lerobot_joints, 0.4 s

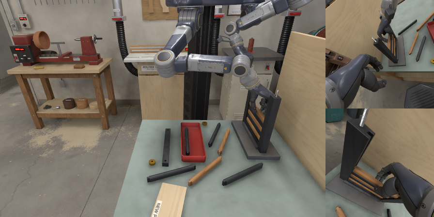R joints 50 59 -92 93 74 -55 -23, 477 -94 159, -1 2 -100, 47 88 1, 15, tips 15 31 125, 24 61 126, 6 60 126, -10 43 56, -22 41 51. L joints -14 106 -115 132 65 -92 149, 254 3 247, -1 0 -100, -100 0 1, 33, tips 15 -23 124, 23 -71 125, 6 -70 125, -10 -41 66, -22 -39 59. Torso joints 690. Base. Camera 973 -790 578, -80 37 -47, 44 90 -3
{"right_j1.pos": 50.4, "right_j2.pos": 59.1, "right_j3.pos": -92.0, "right_j4.pos": 92.9, "right_j5.pos": 73.8, "right_j6.pos": -54.7, "right_j7.pos": -23.3, "right_grip.pos": 15, "right_thumb_x.pos": 14.8, "right_thumb_y.pos": 30.8, "right_thumb_z.pos": 124.9, "right_index_x.pos": 24.0, "right_index_y.pos": 60.8, "right_index_z.pos": 125.7, "right_middle_x.pos": 6.3, "right_middle_y.pos": 60.4, "right_middle_z.pos": 126.2, "right_ring_x.pos": -9.9, "right_ring_y.pos": 43.2, "right_ring_z.pos": 55.5, "right_little_x.pos": -21.7, "right_little_y.pos": 41.5, "right_little_z.pos": 51.0, "left_j1.pos": -14.5, "left_j2.pos": 105.8, "left_j3.pos": -115.3, "left_j4.pos": 131.7, "left_j5.pos": 64.9, "left_j6.pos": -92.0, "left_j7.pos": 149.1, "left_grip.pos": 34, "left_thumb_x.pos": 14.9, "left_thumb_y.pos": -22.5, "left_thumb_z.pos": 124.1, "left_index_x.pos": 23.4, "left_index_y.pos": -70.8, "left_index_z.pos": 125.4, "left_middle_x.pos": 6.3, "left_middle_y.pos": -70.5, "left_middle_z.pos": 125.3, "left_ring_x.pos": -9.6, "left_ring_y.pos": -40.5, "left_ring_z.pos": 66.1, "left_little_x.pos": -21.8, "left_little_y.pos": -39.5, "left_little_z.pos": 59.1, "t1.pos": 690.2, "forward.pos": 0.0, "left.pos": 0.0, "turn_left.pos": 0.0}

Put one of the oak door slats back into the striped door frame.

{"right_j1.pos": 51.4, "right_j2.pos": 63.0, "right_j3.pos": -89.9, "right_j4.pos": 96.9, "right_j5.pos": 75.6, "right_j6.pos": -57.5, "right_j7.pos": -19.2, "right_grip.pos": 38, "right_thumb_x.pos": 14.8, "right_thumb_y.pos": 20.2, "right_thumb_z.pos": 123.9, "right_index_x.pos": 24.0, "right_index_y.pos": 72.6, "right_index_z.pos": 124.6, "right_middle_x.pos": 6.1, "right_middle_y.pos": 73.2, "right_middle_z.pos": 125.1, "right_ring_x.pos": -9.9, "right_ring_y.pos": 41.2, "right_ring_z.pos": 59.5, "right_little_x.pos": -21.7, "right_little_y.pos": 41.0, "right_little_z.pos": 54.0, "left_j1.pos": -14.6, "left_j2.pos": 105.6, "left_j3.pos": -115.6, "left_j4.pos": 131.6, "left_j5.pos": 64.6, "left_j6.pos": -92.0, "left_j7.pos": 149.3, "left_grip.pos": 35, "left_thumb_x.pos": 15.0, "left_thumb_y.pos": -22.6, "left_thumb_z.pos": 124.1, "left_index_x.pos": 23.3, "left_index_y.pos": -70.7, "left_index_z.pos": 125.4, "left_middle_x.pos": 6.3, "left_middle_y.pos": -70.4, "left_middle_z.pos": 125.3, "left_ring_x.pos": -9.7, "left_ring_y.pos": -40.6, "left_ring_z.pos": 65.5, "left_little_x.pos": -21.6, "left_little_y.pos": -39.5, "left_little_z.pos": 59.1, "t1.pos": 691.6, "forward.pos": 0.0, "left.pos": 0.1, "turn_left.pos": 0.0}
